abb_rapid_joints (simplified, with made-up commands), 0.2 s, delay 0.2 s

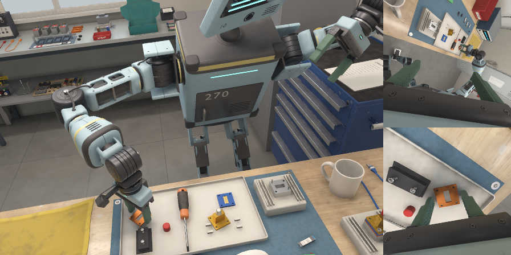R joints 121 67 -101 103 -89 83 -97, 485 -394 23, 0 1 -100, -74 -67 0, 58. L joints 164 63 -100 113 -40 68 -112, 403 173 363, 16 -69 -71, 17 -69 70, 110. Torso joints 411. Base. Camera 1041 -293 740, -78 11 -61, 20 98 -7
T_ROB_R: MoveAbsJ [121.1,67.0,-101.2,102.5,-89.3,82.9,-96.6], v10, fine, tool0;
T_ROB_R: g_MoveTo 57.9;
T_ROB_L: MoveAbsJ [163.6,62.5,-100.2,113.5,-39.9,68.4,-111.8], v10, fine, tool0;
T_ROB_L: g_MoveTo 110.0;
Set_torso [411.0];
Set_base [0.0,0.0,0.0];

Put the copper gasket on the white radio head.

T_ROB_R: MoveAbsJ [120.2,66.9,-101.4,102.4,-89.8,82.0,-96.6], v20, fine, tool0;
